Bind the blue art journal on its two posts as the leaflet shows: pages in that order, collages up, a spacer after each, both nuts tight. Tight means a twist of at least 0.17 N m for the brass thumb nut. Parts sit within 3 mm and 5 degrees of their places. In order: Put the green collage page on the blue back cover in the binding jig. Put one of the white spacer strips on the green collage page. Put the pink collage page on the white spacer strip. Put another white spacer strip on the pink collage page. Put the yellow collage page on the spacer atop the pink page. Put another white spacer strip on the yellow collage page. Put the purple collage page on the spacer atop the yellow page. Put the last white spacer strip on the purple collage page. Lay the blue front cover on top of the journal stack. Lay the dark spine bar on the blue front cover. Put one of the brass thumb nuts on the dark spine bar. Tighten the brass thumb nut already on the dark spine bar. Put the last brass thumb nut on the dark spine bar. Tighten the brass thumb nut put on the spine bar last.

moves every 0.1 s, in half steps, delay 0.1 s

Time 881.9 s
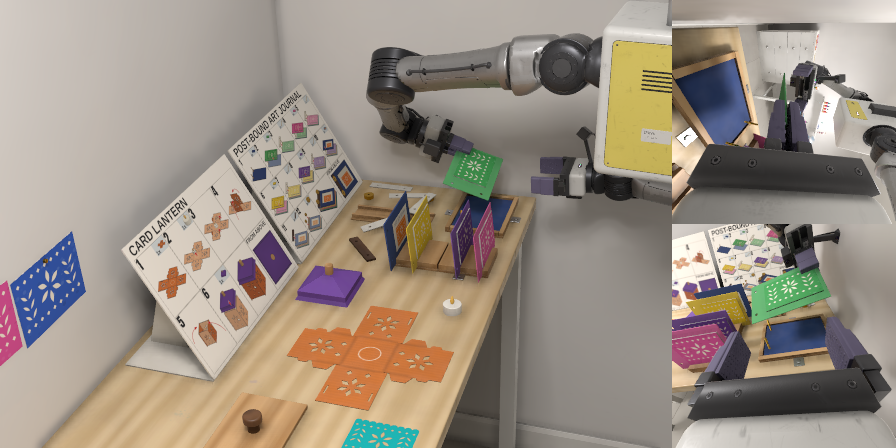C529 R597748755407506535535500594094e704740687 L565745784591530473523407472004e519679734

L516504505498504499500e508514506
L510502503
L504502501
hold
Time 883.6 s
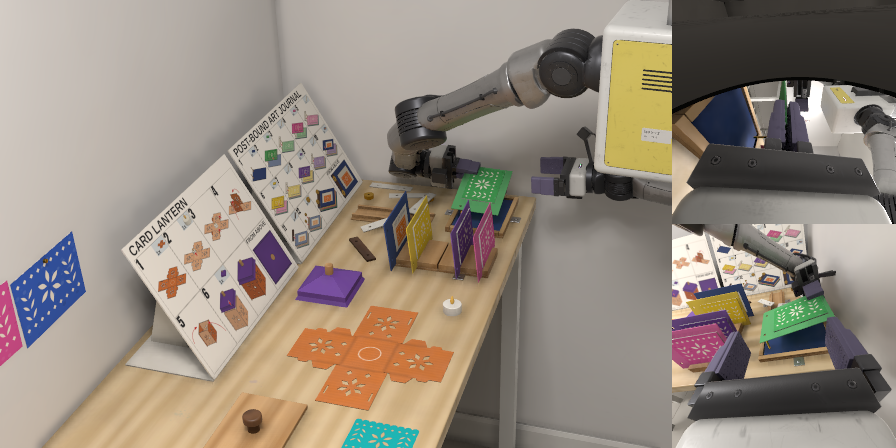C529 R598748755407506535535500594094e704740687 L569759784594503466494403476004e532706737

hold
L500500500
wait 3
L501500498
L503502497
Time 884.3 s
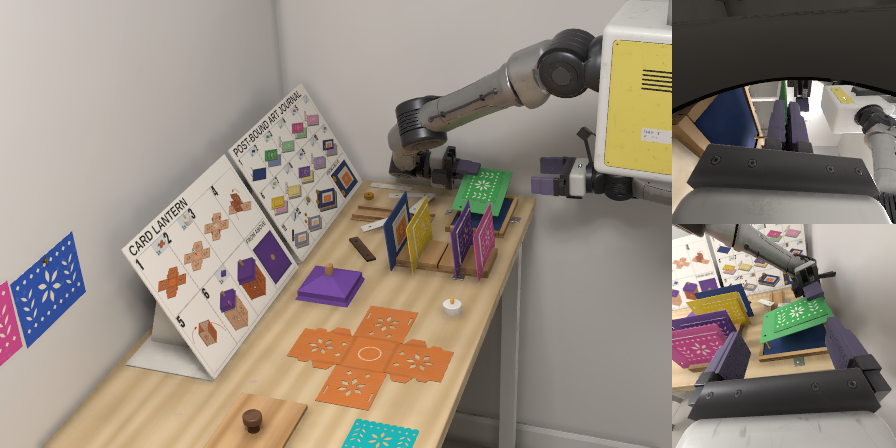C529 R597748755407506535535500594094e704740687 L569759784594503466495403476004e532706736

L503502497
hold
L500502500
L500506500
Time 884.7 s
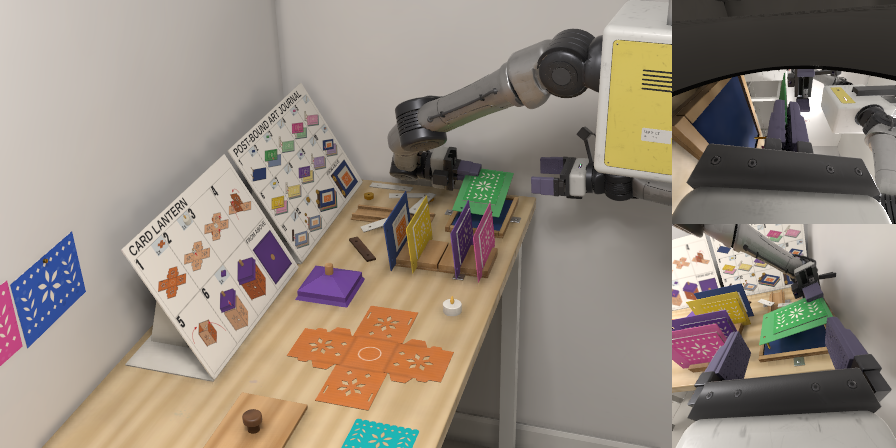C529 R597748755407506535535500594094e704740687 L569759784594503466495403476004e532706736

L500512500
L500514500
L500514500
L500514500
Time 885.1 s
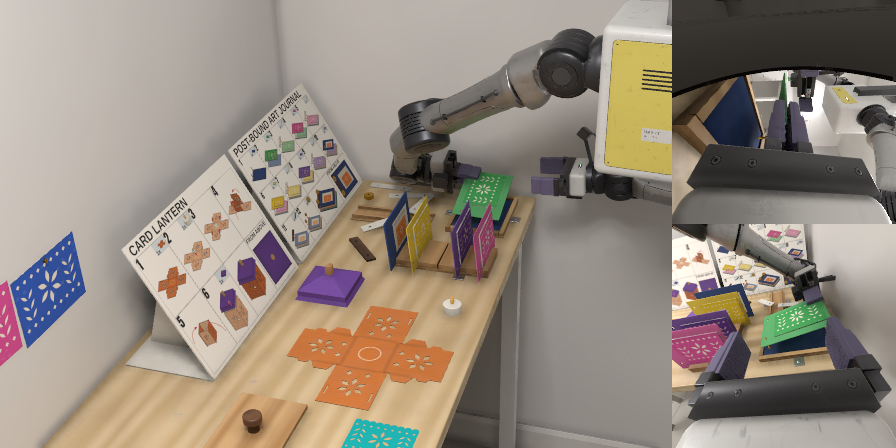C529 R597748755407506535535500594094e704740687 L569762784594503466495403476004e534709737

hold
hold
hold
L500502500500500500540
L500502500500500500540
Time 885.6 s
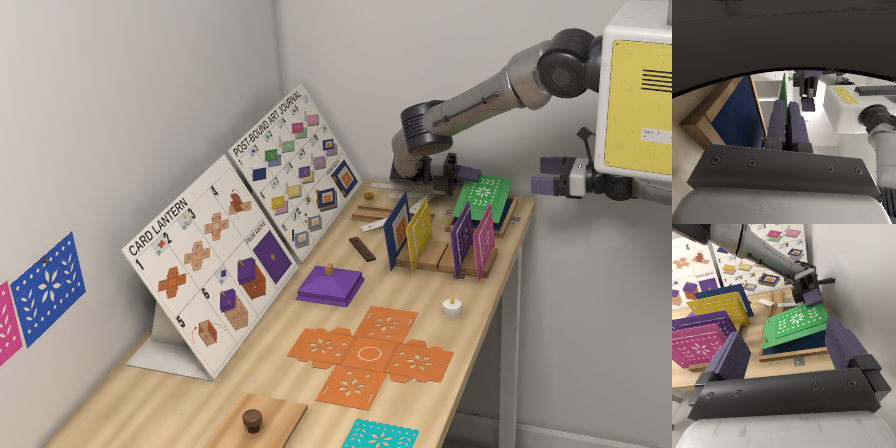C529 R597748755407506535535500594094e704740687 L569763784594503466495403476004e535709737

L501500498500500500540
L500500500500500500540
L500500500500500500540
L500500500500500500537
